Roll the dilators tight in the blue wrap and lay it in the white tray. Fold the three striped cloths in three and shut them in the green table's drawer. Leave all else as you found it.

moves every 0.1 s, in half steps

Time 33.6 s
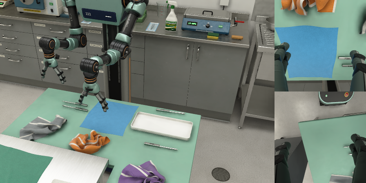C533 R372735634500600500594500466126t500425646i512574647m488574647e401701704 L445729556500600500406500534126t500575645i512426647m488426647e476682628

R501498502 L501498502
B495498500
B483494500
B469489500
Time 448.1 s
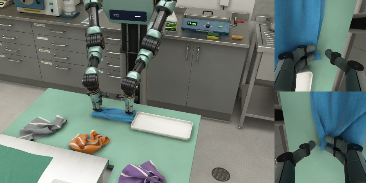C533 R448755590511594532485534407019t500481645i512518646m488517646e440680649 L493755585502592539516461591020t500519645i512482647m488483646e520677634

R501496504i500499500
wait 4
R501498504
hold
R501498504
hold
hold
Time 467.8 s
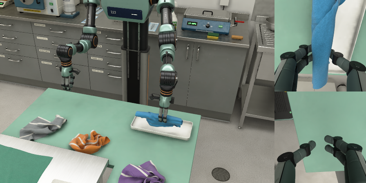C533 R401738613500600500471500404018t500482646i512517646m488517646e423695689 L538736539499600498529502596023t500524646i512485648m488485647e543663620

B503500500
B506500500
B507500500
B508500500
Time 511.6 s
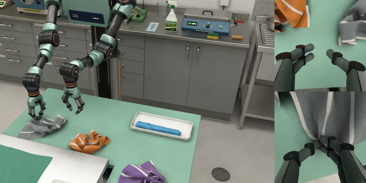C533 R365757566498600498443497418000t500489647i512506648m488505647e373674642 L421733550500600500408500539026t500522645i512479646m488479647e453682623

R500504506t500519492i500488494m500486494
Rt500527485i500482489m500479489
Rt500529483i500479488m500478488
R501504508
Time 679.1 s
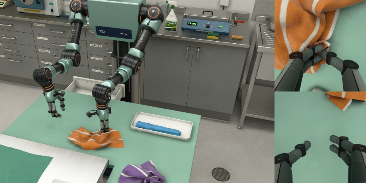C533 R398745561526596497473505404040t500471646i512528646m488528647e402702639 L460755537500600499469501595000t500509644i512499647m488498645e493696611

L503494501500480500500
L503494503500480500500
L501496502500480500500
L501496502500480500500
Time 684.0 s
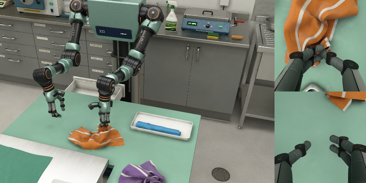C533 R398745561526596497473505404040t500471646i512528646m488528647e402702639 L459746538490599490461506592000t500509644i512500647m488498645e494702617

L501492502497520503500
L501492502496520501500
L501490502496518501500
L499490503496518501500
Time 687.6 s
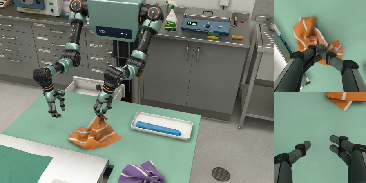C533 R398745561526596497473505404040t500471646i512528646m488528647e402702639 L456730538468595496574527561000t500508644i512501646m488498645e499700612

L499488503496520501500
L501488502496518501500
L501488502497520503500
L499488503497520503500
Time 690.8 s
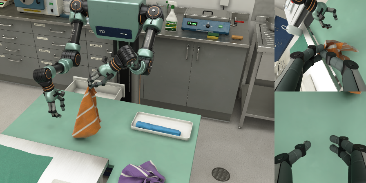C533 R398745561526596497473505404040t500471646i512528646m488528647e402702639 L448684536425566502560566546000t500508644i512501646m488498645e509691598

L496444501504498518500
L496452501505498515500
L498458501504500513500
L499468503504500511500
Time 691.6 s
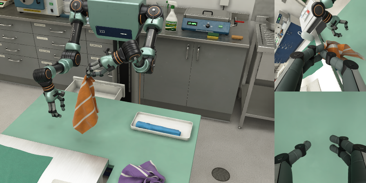C533 R398745561526596497473505404040t500471646i512528646m488528647e402702639 L447670536416554504548572550000t500508644i512501646m488498645e513688595

hold
hold
hold
hold
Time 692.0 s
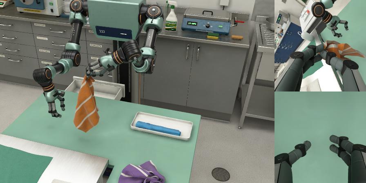C533 R398745561526596497473505404040t500471646i512528646m488528647e402702639 L447670536416554504548572550000t500508644i512501646m488498645e512688595

hold
hold
hold
hold
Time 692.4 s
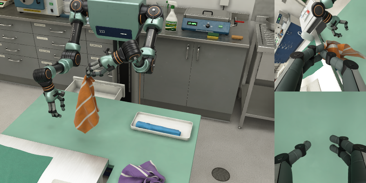C533 R398745561526596497473505404040t500471646i512528646m488528647e402702639 L447670536416554504548572550000t500508644i512501646m488498645e512688595

hold
hold
hold
hold
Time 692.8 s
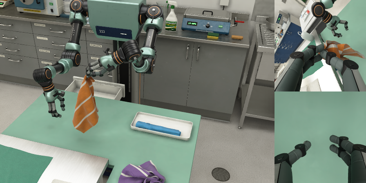C533 R398745561526596497473505404040t500471646i512528646m488528647e402702639 L447670536416554504548572550000t500508644i512501646m488498645e512688595

hold
hold
hold
hold
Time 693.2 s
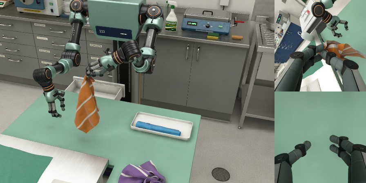C533 R398745561526596497473505404040t500471646i512528646m488528647e402702639 L447670536416554504548572550000t500508644i512501646m488498645e512688595

hold
hold
hold
hold
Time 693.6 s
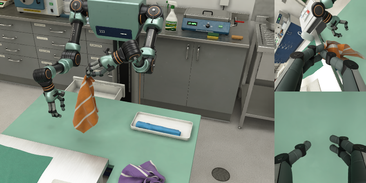C533 R398745561526596497473505404040t500471646i512528646m488528647e402702639 L447670536416554504548572549000t500508644i512501646m488498645e512688595

hold
hold
hold
hold
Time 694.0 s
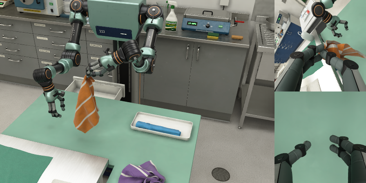C533 R398745561526596497473505404040t500471646i512528646m488528647e402702639 L447670536416554504548572550000t500508644i512501646m488498645e512688595

hold
hold
hold
hold
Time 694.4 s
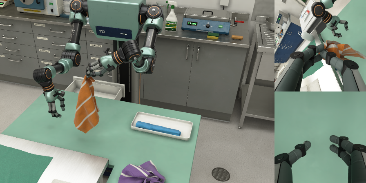C533 R398745561526596497473505404040t500471646i512528646m488528647e402702639 L447670536416554504548572550000t500508644i512501646m488498645e512688595

hold
hold
hold
hold
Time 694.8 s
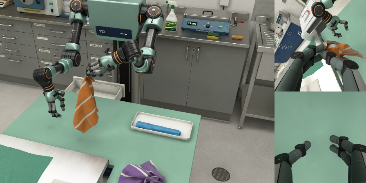C533 R398745561526596497473505404040t500471646i512528646m488528647e402702639 L447670536416554504548572550000t500508644i512501646m488498645e512688595

Rt500498500i500502500m500501500 L499498503500498500500
R503498503497502499500t500492500i500508500m500508500
R508498504497504497500 L494498502503496501500
R510498505496506495500 L492496500507492502500
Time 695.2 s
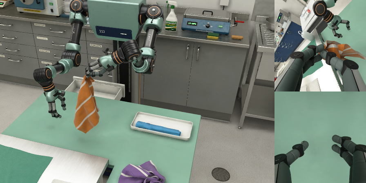C533 R399745561527596496472504404050t500466646i512533646m488533647e402703640 L446670536416554503547572551000t500509644i512501646m488498645e512688595

R512496505493510492500 L489496499509490501500
R513496507491512490500 L487496500509488501500
R514496506491512490500 L485496498509488501500
R517496507490512488500 L483496499511486501500
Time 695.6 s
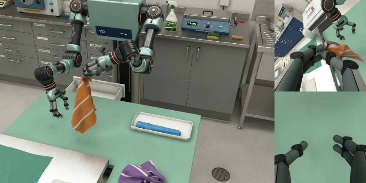C533 R402744562533593487463500407055t500463646i512536646m488536647e403707644 L443670535415553499541568560000t500509644i512501646m488498645e510688596

R516496505490514488500 L483496499511486501500
R514496506490514488500 L483496499511486503500
R513494507490514488500 L484498497511486503500
R511492507490512488500 L485498498513486500500
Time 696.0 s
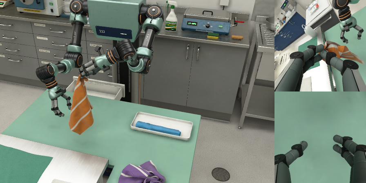C533 R405743563539589477454497411055t500463646i512536646m488536647e403711650 L439670534415552495534563570000t500508644i512501646m488498645e507689597

R509494508489514487500 L485498498513486500500
R506494506490514488500 L485496498511486503500
R506492506490514488500 L485498498511484503500
R506490506490512488500 L485498500511486501500
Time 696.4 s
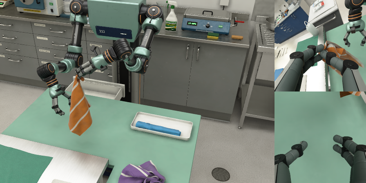C533 R407742563544583466445495417055t500463646i512536646m488536647e402714656 L436670533415552490525556579000t500508644i512500646m488499645e504689598

R506490506490512488500 L487500498511486501500
R506488505488514489500 L487498498511486501500
R506486505488514489500 L487500498511486503500
R504486505490514488500 L487498498511484503500
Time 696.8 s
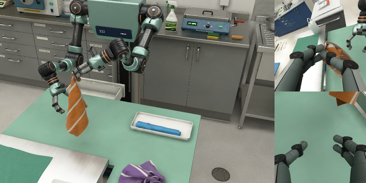C533 R408739564546577455437494423055t500463646i512536646m488536647e401717663 L433670532416552486516550585000t500508644i512500646m488499645e501689600

R504486505490514488500 L489500499511486501500
R504486507490514488500 L487498500511486501500
R502486508490512488500 L489500497511486501500
R502486506490512488500 L489500499513486502500
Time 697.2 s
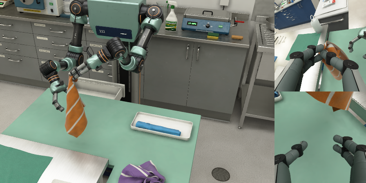C533 R408737564548570447430494429055t500463646i512536646m488536647e400719669 L430670531417553482508543590000t500508644i512500646m488499645e498689601

R500486506490514488500 L489500499513486502500
R498484507490514488500 L489500499511486501500
R499484509488514489500 L489500499511486501500
R497482509488514489500 L489500499511484501500
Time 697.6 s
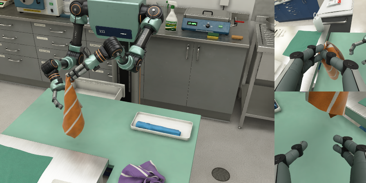C533 R408734566547561436421495438055t500463646i512536646m488536647e399720676 L427671530419554478497534594000t500508644i512500646m488499645e495689602

R495482510490514488500 L489500499511484501500
R493482511490514488500 L489502499511486503500
R493484511490512488500 L492502500511488503500
R492484509491510490500 L494502500511488501500
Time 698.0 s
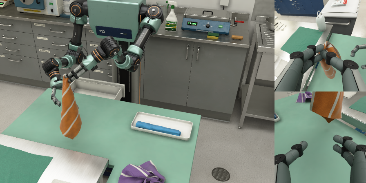C533 R406730567545552428416498446055t500463646i512536646m488536647e397721684 L425672530421555474487526596000t500508644i512500646m488499645e492689604

R494486506491510492500 L494500500508490500500
R494488506494508494500 L496500501506492500500
R495492506496506495500 L499500503504494501500
R499494504
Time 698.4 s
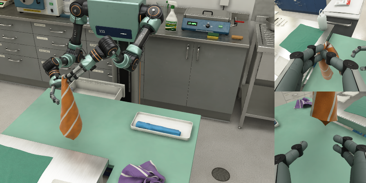C533 R404728568543548424413500451055t500463646i512536646m488536647e396721688 L424672529422556473482522596000t500508644i512500646m488499645e490688605

hold
L503498501
hold
hold
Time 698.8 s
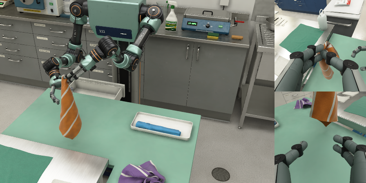C533 R404728568543547423413500451055t500463646i512536646m488536647e396721688 L424672529422556472482522596000t500508644i512500646m488499645e490688605

hold
hold
hold
hold
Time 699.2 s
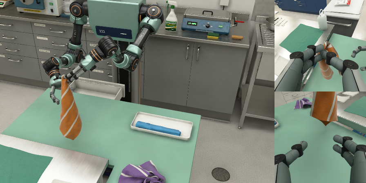C533 R404728568543547423413500451055t500463646i512536646m488536647e396721688 L424672529422556472482522596000t500508644i512500646m488499645e490688605

hold
hold
hold
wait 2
L502498499
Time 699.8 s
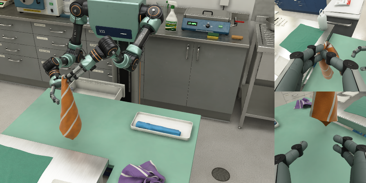C533 R404728568543547423413500451055t500463646i512536646m488536647e396721688 L424672529422556472482522596000t500508644i512500646m488499645e490688605

L501498497 B498500500
L500496494 B496500500
L500496492 B493500500
L499496490 B492500500
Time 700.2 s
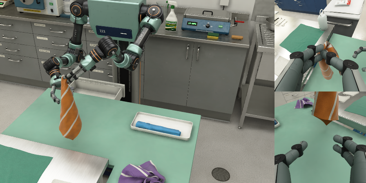C533 R405728570543547423413500451055t500463646i512536646m488536647e396721690 L424672529422556473482522596000t500508644i512500646m488499645e491687605

L498498486 B490500500
L496496480 B489500500
L495498478 B487500500
L495498478 B487500500
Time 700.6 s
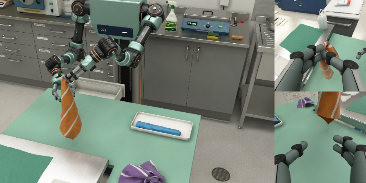C533 R406728574543547423413500451055t500463646i512536646m488536647e397721694 L424672529422557473482522596000t500508644i512500646m488499645e493684607

L494498475 B485499500
L493498473 B484499500
L493496473 B484500500
L493496473 B484500500
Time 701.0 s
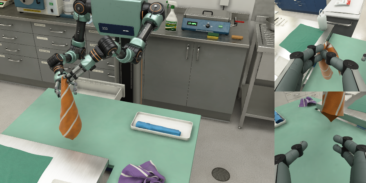C533 R408728581543547423413500451055t500463646i512536646m488536647e399721700 L424672529422556473482522596000t500508644i512500646m488499645e495679609

L495498470 B484500500
L495498470 B483500500
L493496471 B484500500
L496496474 B485500500
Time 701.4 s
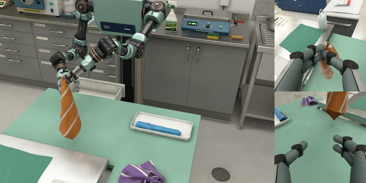C533 R410728588543547423413500451055t500463646i512536646m488536647e401721707 L424672529422556473482522596000t500508644i512500646m488499645e498672612

L497496476 B486500500
L494500475 B486500500
L495498478 B487500500
L496496482 B488500500
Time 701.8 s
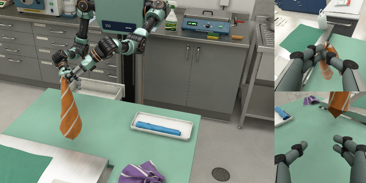C533 R411728593543547423413500451055t500463646i512536646m488536647e402721713 L424672529422556473482522596000t500508644i512500646m488499645e500665615

L497498484 B490500500
L498498488 B492500500
L499498490 B494500500
L501498491 B495499500
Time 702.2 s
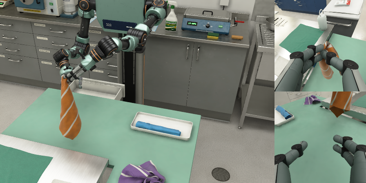C533 R412728596543547423413500451055t500463646i512536646m488536647e403721716 L424672529422556473482522596000t500508644i512500646m488499645e501658616

hold
hold
hold
hold
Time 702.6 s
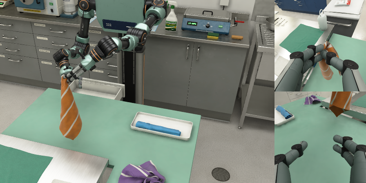C533 R412728597543547423413500451055t500463646i512536646m488536647e403721717 L424672529422556472482522596000t500508644i512500646m488499645e501657617

hold
hold
hold
hold
R499498498500502500500t500501500i500499500m500499500 L501498504
